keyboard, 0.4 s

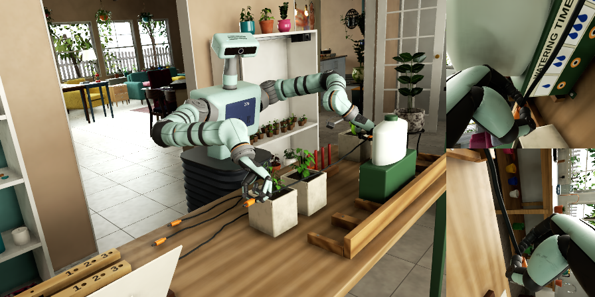R 42 387 793, -29 84 -46, 84 0 -54, 0, tips 15 28 90, 16 43 91, 5 38 53. L 509 397 1257, 35 86 36, -72 0 69, 0, tips 15 -28 90, 16 -43 92, 5 -38 54. Base. Camera 564, -3 29 96, 100 9 0

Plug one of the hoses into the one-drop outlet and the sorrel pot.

R> a2 r98 w18 thumb 0 -2 1 index -1 2 2 L> a7 r107 w2 x1
